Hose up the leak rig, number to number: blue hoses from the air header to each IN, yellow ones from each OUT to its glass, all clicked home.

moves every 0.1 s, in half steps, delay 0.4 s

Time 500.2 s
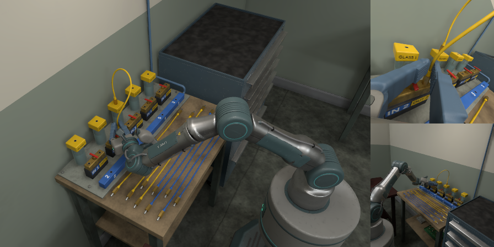C544 R436734487456510589589494544008e541671428

hold
hold
hold
hold
R510494483
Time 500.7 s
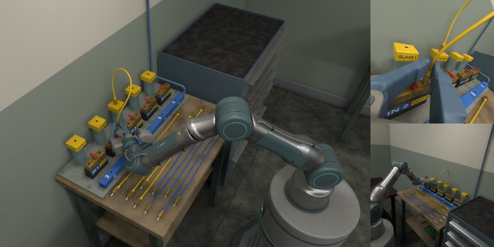C544 R436734487457510590590494544008e541670428

R528486449
R543474414493506506500
R550462391480516510500
R546460389460528514500
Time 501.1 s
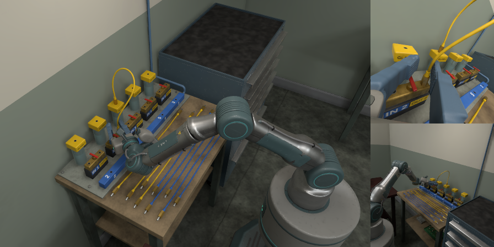C544 R437734487457510590590494544031e541670428

R537468396444540519500
R529486406432544520500
R524504409427542514500
R523518415424540510500
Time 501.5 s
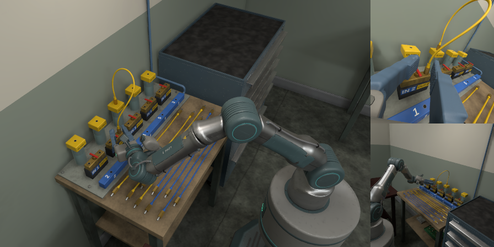C544 R444730472460513591592499540031e546664420

R520534416422538503500
R517546420420536498500
R516554424419532493500
R518560426419530487500
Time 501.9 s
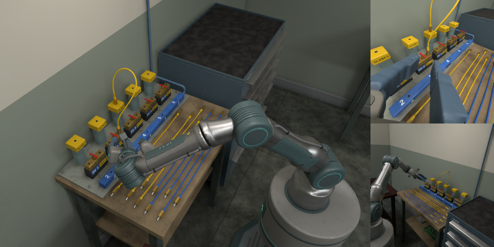C544 R450726452482549585597522508031e549661413

R518566424418528483500
R516566427425524483500
R514556436440520485500
R513538453457514485500
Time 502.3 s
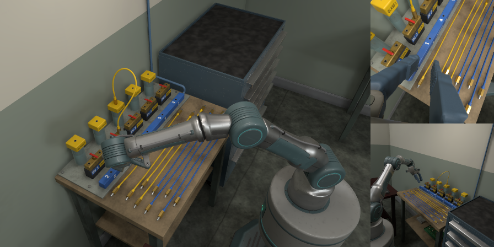C544 R453736435500587549595516471031e546664416

R507522475475506493500
R506508490488502497500
hold
hold
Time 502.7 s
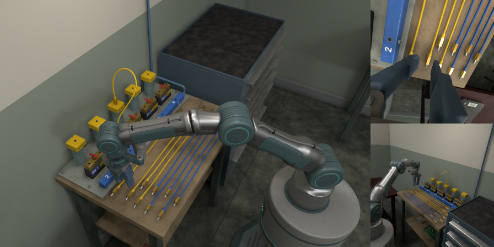C544 R456749420516599501588486455031e540672424

hold
hold
R502498501
hold
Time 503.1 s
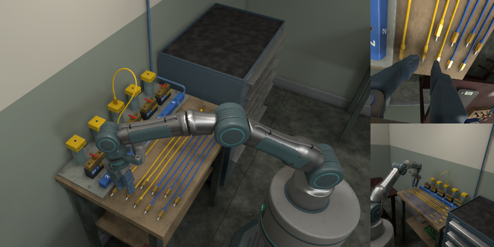C544 R457752416519598489586478454031e539674426

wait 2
R506516513500500500490
R509538522
R510552525
R506548517
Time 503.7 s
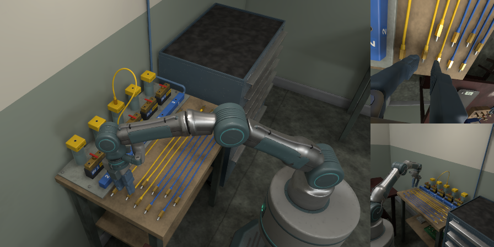C544 R457752416519597489586478454031e538674426

R503540508
R503530503
R504516501
hold
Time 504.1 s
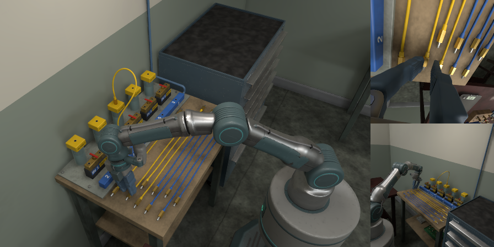C544 R458759420520597489586477454021e538675427

hold
R502504501500502500480
hold
hold
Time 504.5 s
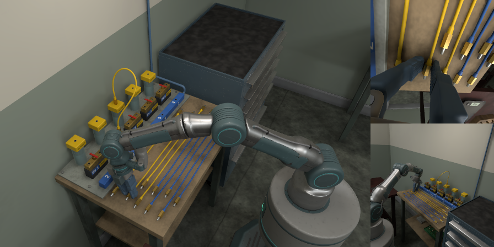C544 R458765421519597489586478454021e537677428

hold
hold
hold
hold
hold
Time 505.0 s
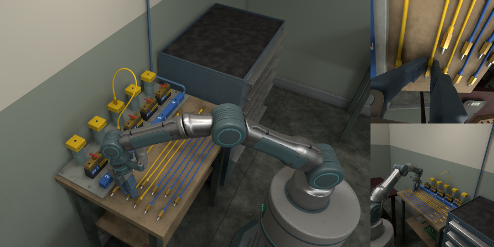C544 R458765421519597489585478453013e537677428

R504498500
R504484500
R506468502
R506452507
R506458506
R505476504
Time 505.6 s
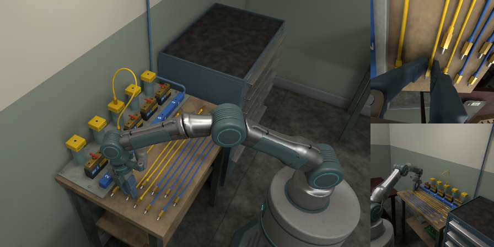C544 R458765421520597489585478453012e537677428

R504492501
hold
hold
R509514493
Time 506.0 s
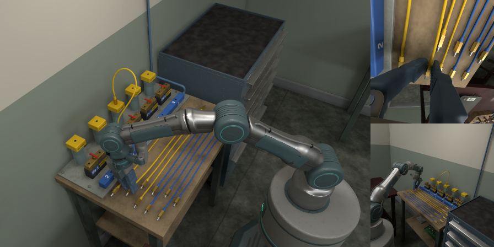C544 R458758421519598489586478453012e539674428

R514528486
R512534490
R506528496
R502516501
R502504501
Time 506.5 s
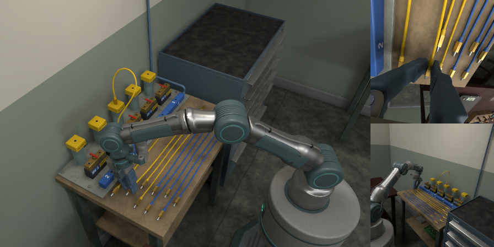C544 R459759421519597489585478453012e539673428

hold
hold
R502496501500500500510
R502498501500500500505
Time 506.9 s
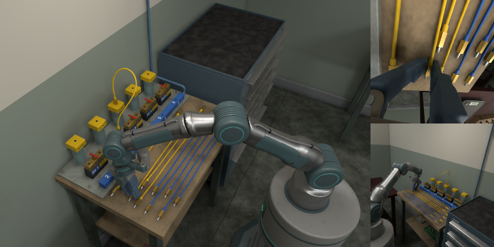C544 R460765419520597489585478453012e539674427

hold
hold
hold
hold
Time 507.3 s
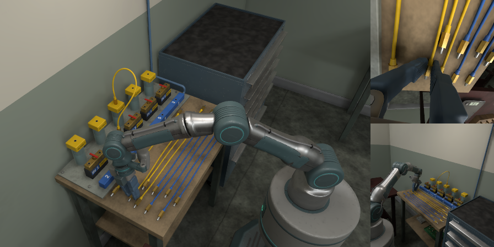C544 R460765419520597489585478453013e539674427

R499486497496500494500
R491470495488500481500
R486468497486500477500
R487484504
R494498506
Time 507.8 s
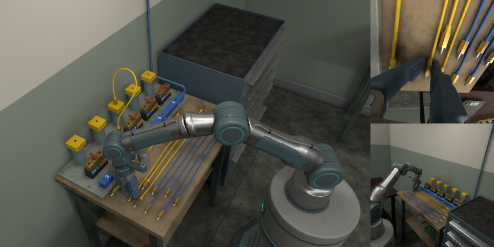C544 R460765419520597489585477453018e538674427

R500508504
R502510501
R502504501
R499504502
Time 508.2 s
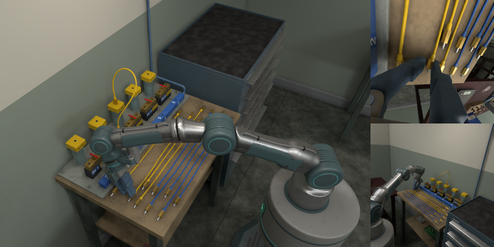C544 R456761419531594482582465455018e532688429

R494506506
R489506507
R487506509
R490504508
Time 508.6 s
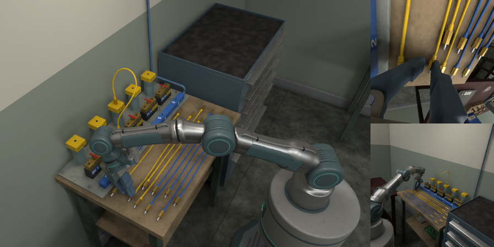C544 R456762419531593482582464455018e531690429

hold
R506484499500500500500
R515462495
R511448490505500508500
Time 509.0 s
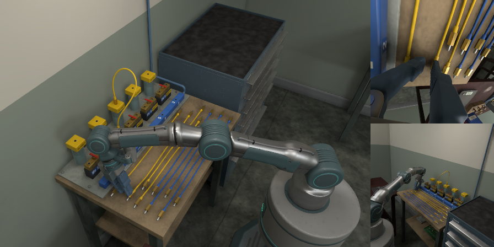C544 R453762421531593482582464455018e529696430

R503454488510500521500
R498470487511500523500
R501484494508500515500
R500496500
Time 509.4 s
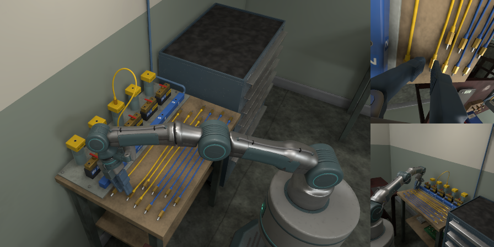C544 R454758421531593482582464455018e529697430

hold
hold
hold
hold
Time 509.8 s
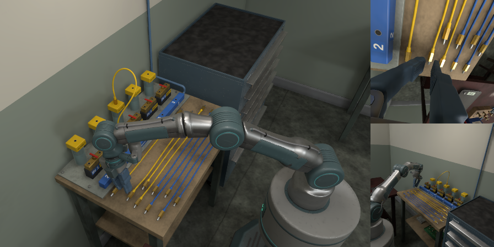C544 R454753418519597489586478453018e536680427

hold
R518514504500500500503
R531532509
R535542510
R523542506
R512538502
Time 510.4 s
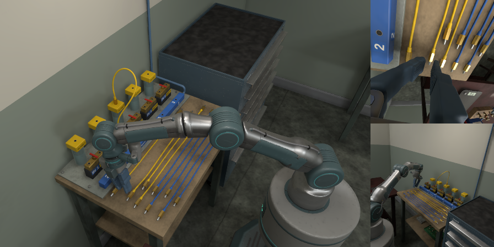C544 R453753419519597489586478453018e536679427

R506530500
R502516501
hold
hold
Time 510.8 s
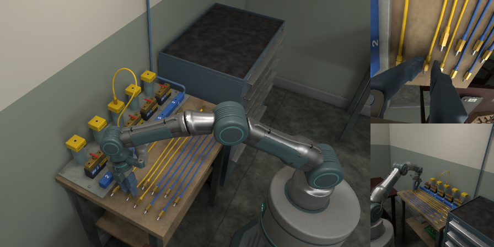C544 R459762420519597489586478453021e538674428

R504504501500500500480
hold
hold
hold
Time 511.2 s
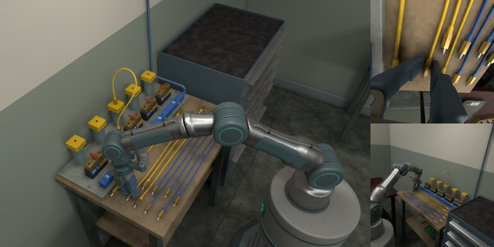C544 R459765420519597489586478453021e538675428

hold
hold
hold
hold
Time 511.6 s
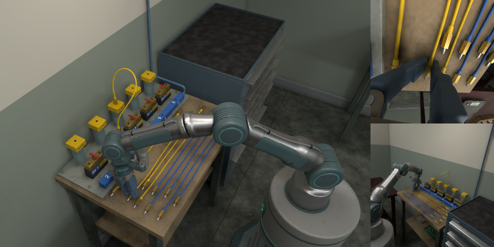C544 R459765420519597489586478453013e538675428

R504496501
R502484501
R504466501
R507452505
R506458507
R504478506
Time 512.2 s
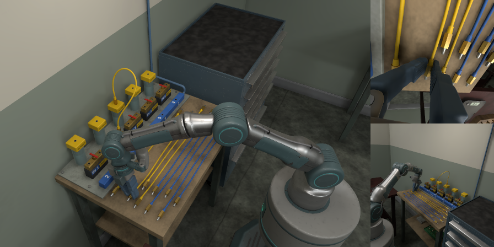C544 R459765420519597489586478453013e538675428

hold
hold
hold
R527460491508494503500
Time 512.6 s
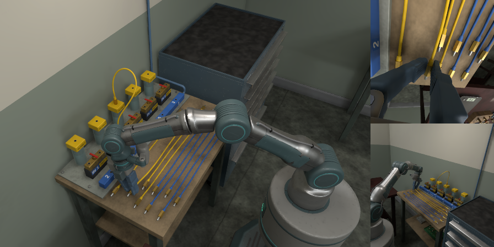C544 R459758421519598489586478453013e540672428

R549424482516488504500
R566394475527480508500
R568394478535474510500
R567390477540468513500
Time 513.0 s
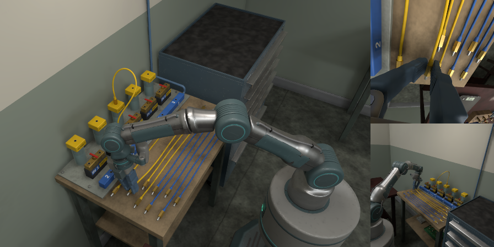C544 R459758421519597489586478453013e540672428

R565390480544464518500
R565388479545460521500
R560386480548458521500
R540384499548462526500
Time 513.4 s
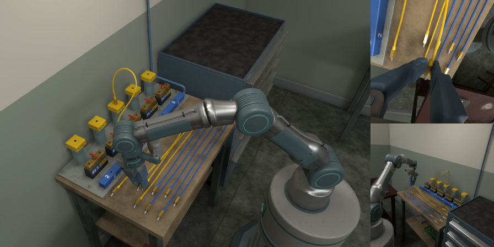C544 R471740417514599507592490462013e554655421

R511392523549466528500
R466430557549474524500
R429470582551482517500
R407500596554486513500
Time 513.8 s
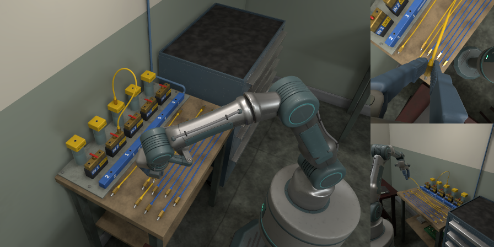C544 R483717412493592539599512490013e577638413

R401506595554484512500
R404508593553482510500
R404508594550482507500
R405512596546482505500
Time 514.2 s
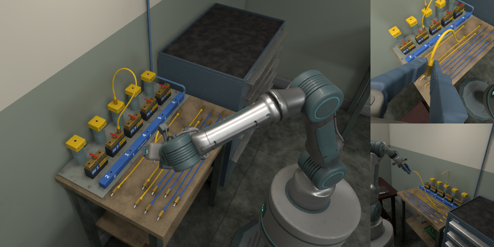C544 R478702422469570564595527516013e585635413

R406514595545482504500
R409518596541482502500
R414522597538484501500
R418526602533486500500
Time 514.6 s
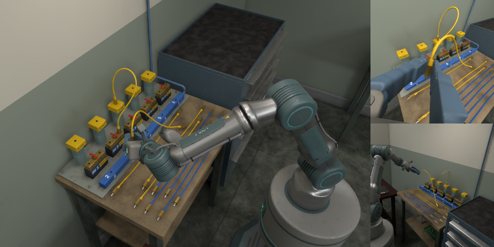C544 R458704441457541580590523537013e571642413

R421530601532490500500
R425534604526492501500
R431536601519494501500
R446532587
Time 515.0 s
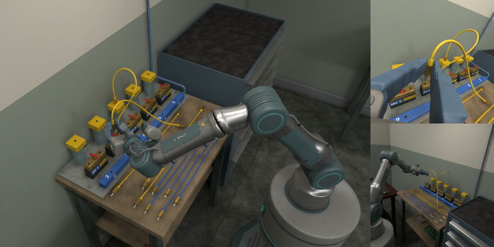C544 R438707460447517583585510552013e557652418

R463524565504498501500
R482514539
R492506521
hold
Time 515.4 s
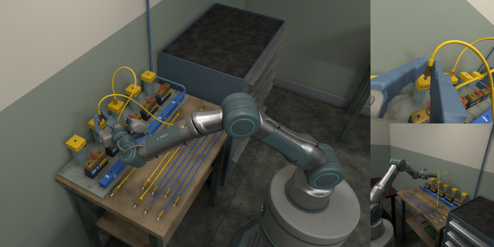C544 R422714480442502581581500558013e544667427

hold
R503500502
hold
R503498502
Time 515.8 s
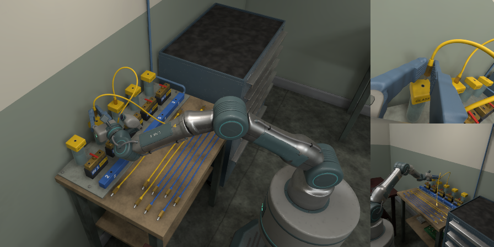C544 R416718489441500581581499559013e539673432

hold
hold
R503512500500502500500
R501526498
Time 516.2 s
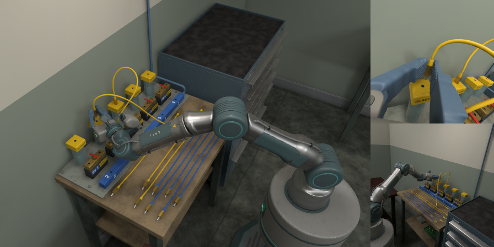C544 R416718489441501581581499559013e539674432

R501528498
R502518501
R503516502
R503516502498500499500
R503512500
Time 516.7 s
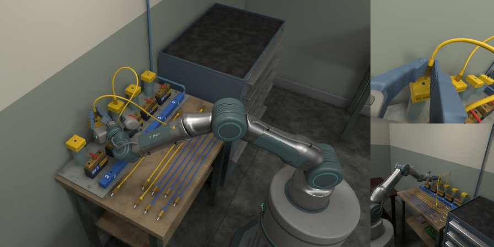C544 R416721489442501581581499558013e538676432

R503508500
hold
hold
R503514500
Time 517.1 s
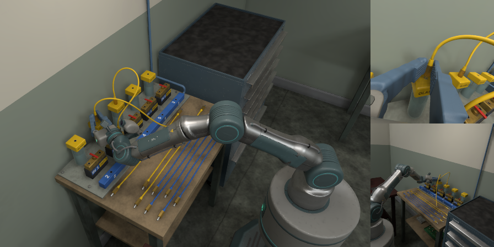C544 R416725489442500581581499558013e537678432

R503522500497500498500
R503528500495500496500
R503534500495500494500
R503542500
R503548500
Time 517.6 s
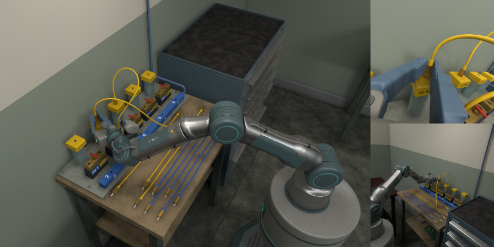C544 R416725489442501581581499558013e536678432

R503544500
hold
R502542501494498491500
R502540501
